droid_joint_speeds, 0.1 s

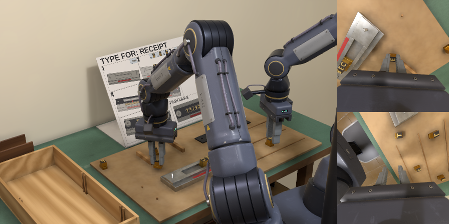R joints -4 9 8 128 -27 51 -37, 321 -188 98, 0 0 -100, 93 -38 0, 29. L joints -40 50 -38 91 11 52 131, 501 97 42, -1 0 -100, 80 59 -1, 15. Torso joints 500. Base. Camera -537 820 803, 73 -53 -43, -60 -80 -2

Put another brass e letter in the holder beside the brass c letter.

[0.00, 0.00, 0.00, 0.00, 0.00, 0.00, 0.00, 0.74, -0.22, -0.28, -0.07, -0.01, -0.14, 0.30, -0.05, 0.93, 0.000, 0.000, 0.000, 0.00]
